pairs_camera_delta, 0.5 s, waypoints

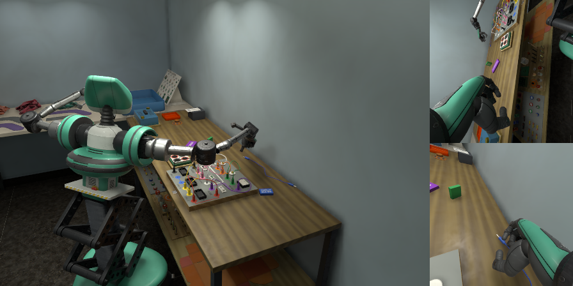R 164 41 1815, -26 84 49, 34 -39 85, 13, tips 18 27 106, 17 67 108, 6 43 74, -10 41 66, -21 39 60. L -666 -152 1955, 12 67 74, -96 -13 27, 13, tips 17 -27 106, 17 -67 108, 7 -44 74, -10 -40 66, -21 -39 59. Base. Camera 1667, 0 -91 -41

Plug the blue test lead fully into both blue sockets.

R: position x=+35 y=+22 z=+61 rotation rx=+6.2 ry=+17.6 rz=+19.1 thumb thumb_x=+0 thumb_y=+0 thumb_z=+0 index index_x=+0 index_y=+0 index_z=+0 middle middle_x=+0 middle_y=+0 middle_z=+0 ring ring_x=+0 ring_y=+0 ring_z=+0 little little_x=+0 little_y=+0 little_z=+0 | L: position x=+0 y=+0 z=+0 thumb thumb_x=+0 thumb_y=+0 thumb_z=+0 index index_x=+0 index_y=+0 index_z=+0 middle middle_x=+0 middle_y=+0 middle_z=+0 ring ring_x=+0 ring_y=+0 ring_z=+0 little little_x=+0 little_y=+0 little_z=+0 | base forward=+0 left=+0 turn_left=+0.0
